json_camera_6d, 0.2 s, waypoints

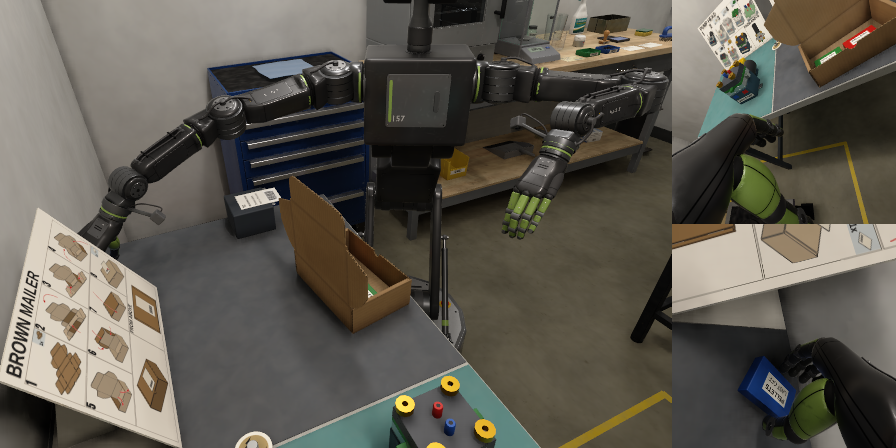R -557 109 1044, -29 71 64, -40 51 -76, 57, tips 15 13 125, 21 84 126, 4 87 125, -13 85 122, -27 85 109. L 398 -12 945, 3 84 54, 71 -40 58, 96, tips 15 12 123, 21 -106 124, 4 -106 125, -12 -107 122, -28 -105 102. Base. Camera 687, -3 -83 -56
{"right": {"position": [-0.557, 0.109, 1.044], "rotation": [0.870, 0.475, -0.135, -0.398, 0.513, -0.760], "gripper": 0.057, "thumb": [0.015, 0.013, 0.125], "index": [0.021, 0.084, 0.126], "middle": [0.004, 0.087, 0.125], "ring": [-0.013, 0.085, 0.122], "little": [-0.027, 0.085, 0.109]}, "left": {"position": [0.398, -0.012, 0.945], "rotation": [-0.705, -0.369, 0.606, 0.709, -0.402, 0.580], "gripper": 0.096, "thumb": [0.015, 0.012, 0.123], "index": [0.021, -0.106, 0.124], "middle": [0.004, -0.106, 0.125], "ring": [-0.012, -0.107, 0.122], "little": [-0.028, -0.105, 0.102]}, "base": [0.000, 0.000, 0.000]}

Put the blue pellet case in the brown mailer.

{"right": {"position": [-0.557, 0.119, 1.051], "rotation": [0.876, 0.465, -0.132, -0.389, 0.516, -0.763], "gripper": 0.056, "thumb": [0.015, 0.015, 0.125], "index": [0.021, 0.083, 0.126], "middle": [0.004, 0.086, 0.125], "ring": [-0.013, 0.084, 0.122], "little": [-0.027, 0.085, 0.109]}, "left": {"position": [0.398, -0.012, 0.945], "rotation": [-0.705, -0.370, 0.606, 0.709, -0.401, 0.580], "gripper": 0.096, "thumb": [0.015, 0.012, 0.123], "index": [0.021, -0.106, 0.124], "middle": [0.004, -0.106, 0.125], "ring": [-0.012, -0.106, 0.122], "little": [-0.028, -0.105, 0.102]}, "base": [0.000, 0.000, 0.000]}
